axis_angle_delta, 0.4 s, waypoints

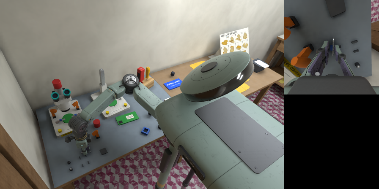R 461 438 25, 0 0 -100, -93 36 0, 16. Base. Camera -162 492 1036, 60 -40 -69, -50 -86 6

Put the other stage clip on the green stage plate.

position: 0.0 0.0 0.0; rotation: -0.10 -0.79 0.60 0.1; gripper: 0.7
base: 0.0 0.0 0.0
